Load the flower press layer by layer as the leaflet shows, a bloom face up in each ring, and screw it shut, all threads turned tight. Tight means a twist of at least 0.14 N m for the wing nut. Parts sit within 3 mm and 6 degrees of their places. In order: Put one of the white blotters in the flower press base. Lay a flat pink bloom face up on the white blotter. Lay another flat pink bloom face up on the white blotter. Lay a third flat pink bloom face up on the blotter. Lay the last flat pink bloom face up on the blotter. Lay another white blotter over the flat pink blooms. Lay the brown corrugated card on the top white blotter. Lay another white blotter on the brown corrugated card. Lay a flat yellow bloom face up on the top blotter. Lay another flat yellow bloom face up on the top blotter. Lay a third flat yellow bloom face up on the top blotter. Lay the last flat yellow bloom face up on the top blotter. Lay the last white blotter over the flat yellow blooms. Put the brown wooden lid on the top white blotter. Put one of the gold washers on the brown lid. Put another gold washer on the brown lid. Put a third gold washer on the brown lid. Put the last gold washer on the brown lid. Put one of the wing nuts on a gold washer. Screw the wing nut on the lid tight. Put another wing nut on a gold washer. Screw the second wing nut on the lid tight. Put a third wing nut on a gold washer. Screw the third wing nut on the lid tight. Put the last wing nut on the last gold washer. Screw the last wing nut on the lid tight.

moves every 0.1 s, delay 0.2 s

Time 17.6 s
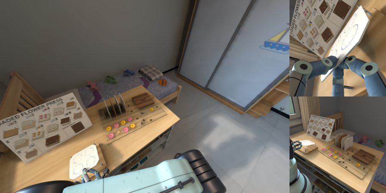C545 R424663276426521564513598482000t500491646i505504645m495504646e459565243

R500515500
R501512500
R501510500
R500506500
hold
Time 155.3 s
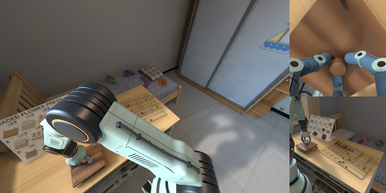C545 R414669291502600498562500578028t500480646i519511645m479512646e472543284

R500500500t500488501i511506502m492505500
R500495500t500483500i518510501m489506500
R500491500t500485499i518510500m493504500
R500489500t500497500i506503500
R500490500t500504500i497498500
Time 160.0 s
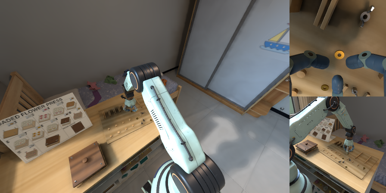C545 R472676391500600500590500544028t500478633i519511633m481511632e503555336

R499520502
R499519501
R500513500
R500506500
Ri500500501
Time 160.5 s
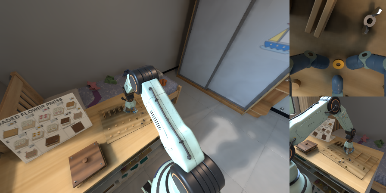C545 R472684392500600500590500544028t500478633i519511632m481511632e501561338

hold
Rt500504501i497498501m504498501
hold
Rt500504501i496498501
Rt500503500i496498500m504498500
Rt500503500i496498500m504498500
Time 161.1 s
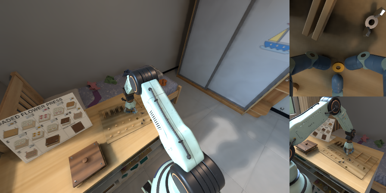C545 R472684392500600500590500544023t500481632i517510632m483509632e501561339

Rt500503500i496498500m504498500
Rt500503501i497498501m504498501
Rt500503501i501500501m499500501
Rt500500499i499499499m502499499
Rt500502498i496498497m504498497
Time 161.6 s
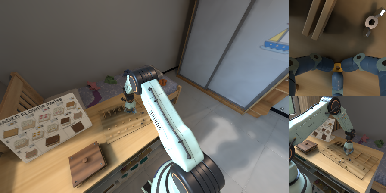C545 R472684392500600500590500544013t500485632i512507632m488507632e501561338

Rt500501498
hold
hold
R497493495
R491484489
R479483476
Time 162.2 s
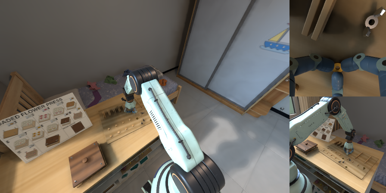C545 R472684392500600500590500544012t500485631i512507632m488507632e501560338

R468488462t500503499i495498497m505498497
R463490455i494497497m506497497
R461490454t500504498i493497496m507497496
R461490453i493496495m507496495
R460491452t500505497i492496494m508496494
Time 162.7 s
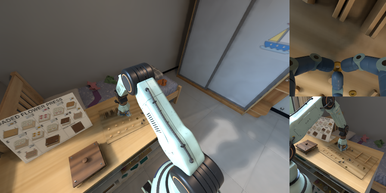C545 R459677377500600500590500544012t500485632i512507632m488507632e495552329

R460491452
R460491453
R460490452
R460490452
R460490452500500500500
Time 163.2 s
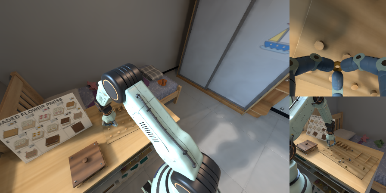C545 R437672350500600500590500544012t500485632i512507632m488506632e484547314

R460491453
R460491453
R460491453
R460490453
R461491454
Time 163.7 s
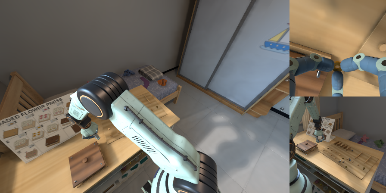C545 R415667324500600501590499544012t500485632i512507632m488506632e475547299

R463492456
R466493460
R477502472
R487510484
R494508494
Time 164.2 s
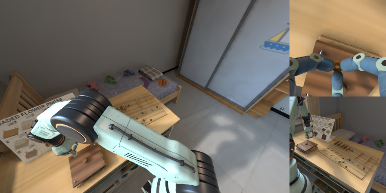C545 R394662299500600500590499544012t500485632i512507632m488506632e466552286

hold
hold
hold
R501507500
R502513501
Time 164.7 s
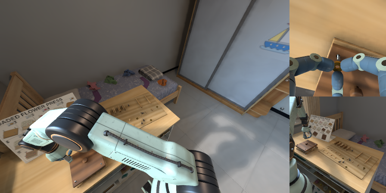C545 R390664295500600500590500544012t500485632i512507632m488506632e463556284

R501513501
R501510500
R500506500
hold
hold
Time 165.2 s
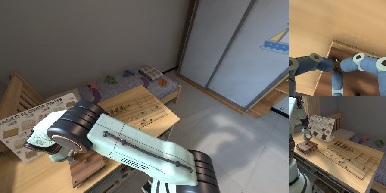C545 R391670295500600500590500544012t500485632i512507632m488506632e462558284

hold
R500504500
R500508500t500504497i493497496m506497496
R500506500t500501499i498499499m502499499
Rt500499500i501501500m499501500
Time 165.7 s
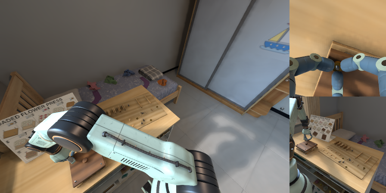C545 R391671295500600500590500544012t500485632i512507632m488506632e461559285

Rt500496500i503502500m497502500
Rt500494500i505503500m495503500
Rt500494500i506503500m494503500
Rt500496501i504503501m495503501
Ri503502501
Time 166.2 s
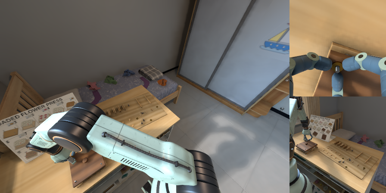C545 R391672295500600500590500544022t500480632i516509632m484509632e461560285

hold
hold
hold
R501489500
R504478503
R517476513
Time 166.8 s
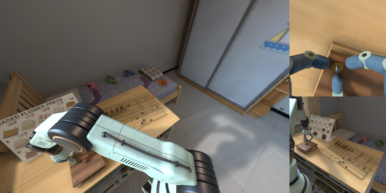C545 R391670295500600500590500544028t500478633i519511633m481511633e462559285

R531483525
R542492534
R546500536500499500500
R548503537
R547504537
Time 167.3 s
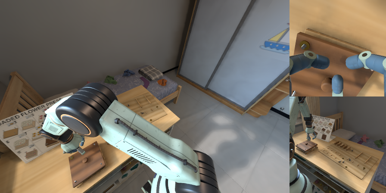C545 R406663307499600500590501545028t500478633i519511633m481511633e470547289

R548504538
R548504537500499499500
R548504537
R548504537
R548504538
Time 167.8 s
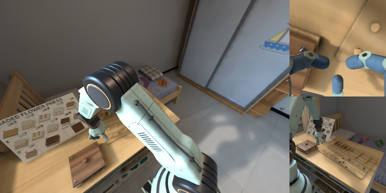C545 R435666330499600500589501546028t500478633i519511633m481511633e485538303

R548505537
R547504537500499499500
R547504537
R548504538
R547504536
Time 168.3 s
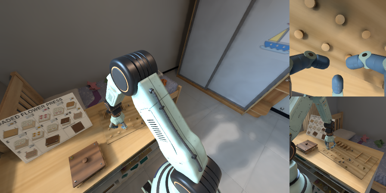C545 R459668349500600499588501547028t500478633i519511633m481511633e495536312

R547504536501499500500
R548505538
R548505538
R547504537
R547504537
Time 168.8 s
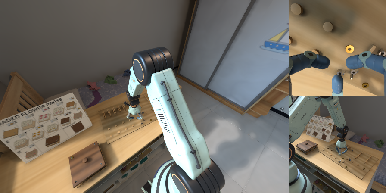C545 R486671370499600500588501548028t500478633i519511633m481511633e508537324

R547505537500499499500
R548505537
R547504537
R545504536501500500500
R541504532
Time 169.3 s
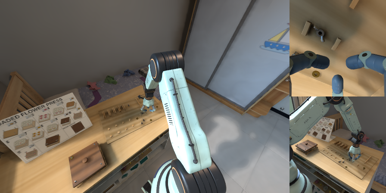C545 R512673390500600499587500548028t500478633i519511633m481511633e522543335

R531503524
R521502516
R511501508
hold
R500500500500499500500
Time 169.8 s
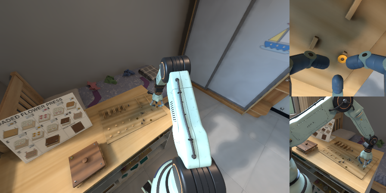C545 R530674404500600500587500548028t500478633i519511633m481511633e532551343

hold
hold
R502509501
R504517502
R503519502
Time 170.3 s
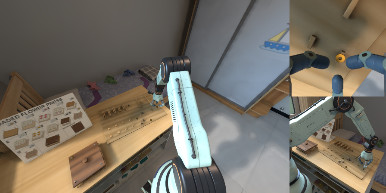C545 R530675404500600500587500549028t500478633i519511633m481511633e533551343

R501515500
R500509499
hold
hold
Rt500506500i496497500m505498500
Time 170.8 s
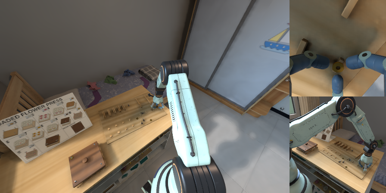C545 R531683405500600500587501549028t500478633i519511633m481511633e533556346

hold
Rt500505500i495497500m505497500
Rt500504500i495498500m504497500
Rt500503500i500500499m500499499
Rt500504500m500500499
Rt500504500
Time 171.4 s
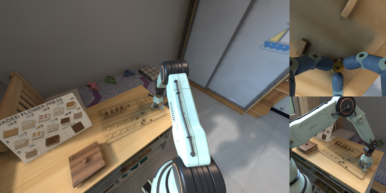C545 R531682405500600500587500549019t500484633i516509634m484509634e533556346

Rt500504500
Rt500504500
Rt500505500
Rt500505500
Rt500501498i498499499m502498498
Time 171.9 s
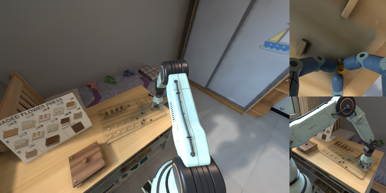C545 R531683405500600500587500549015t500490633i516509632m484509633e533556346

Rt500503496i494497497m506496496
Rt500505495i491495495m510494494
Rt500506495i490495494m511495493
hold
hold
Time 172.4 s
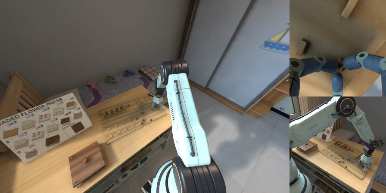C545 R531682405500600500587500549014t500491633i517509632m484509633e533556346

Rt500503497i495498497m506497497
Rt500500501i499500500m501500500
Rt500498500i502501500m498501500
Rt500495500i504502500m496502500
Rt500487500i507504500m493504500
Ri503502500m497502500
Ri499500500m500501500
Rm502499500
R501496500
R501490501i499500500
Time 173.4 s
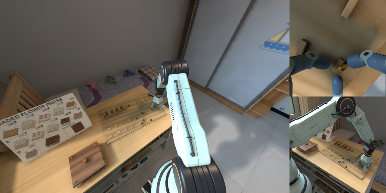C545 R531682405500600500587500549030t500479633i521511632m479512633e533556346

R502486502
R505485503
R505488502
R502495501
hold
